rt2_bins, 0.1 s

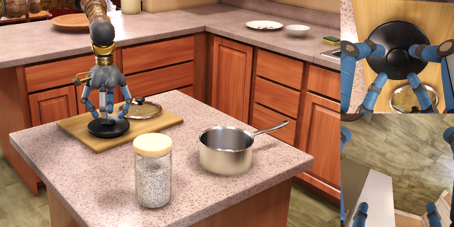R 563 -370 367, 9 5 -100, 77 -64 4, 195, tips 0 -110 179, 109 0 179, 0 109 179, -109 0 179. L 410 427 83, 0 0 -100, -88 -48 0, 64, tips 0 42 179, 42 0 179, 0 -42 178, -41 0 179. Camera 1319 -663 708, -47 78 -41, 86 52 0

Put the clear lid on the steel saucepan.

0 128 128 128 128 128 128 0 128 128 128 128 128 128 128 128 128 128 128 128 127 136 141 134 125 124 172 128 128 128 128 128 128 128 128 128 128 128 128
